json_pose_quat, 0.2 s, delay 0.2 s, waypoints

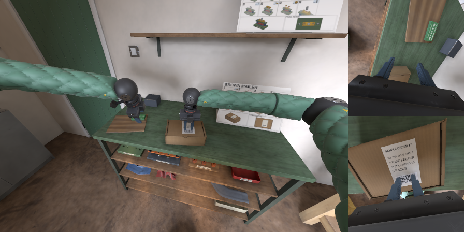R 680 -57 97, 0 0 -100, -1 -100 0, 26. L 663 214 190, 42 0 -91, 91 1 42, 60. Base. Head 3 35. Camera 152 6 561, 81 4 -58, 5 -100 0
{"right": {"position": [0.680, -0.057, 0.097], "rotation": [0.000, -1.000, 0.003, -0.002], "gripper": 0.026}, "left": {"position": [0.663, 0.214, 0.190], "rotation": [0.153, 0.688, 0.693, 0.151], "gripper": 0.060}, "base": [0.000, 0.000, 0.000], "head": [0.046, 0.612]}

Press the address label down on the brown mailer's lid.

{"right": {"position": [0.669, -0.057, 0.085], "rotation": [0.000, -1.000, 0.004, 0.002]}, "left": {"position": [0.662, 0.214, 0.190], "rotation": [0.154, 0.686, 0.694, 0.151]}, "head": [0.043, 0.612]}
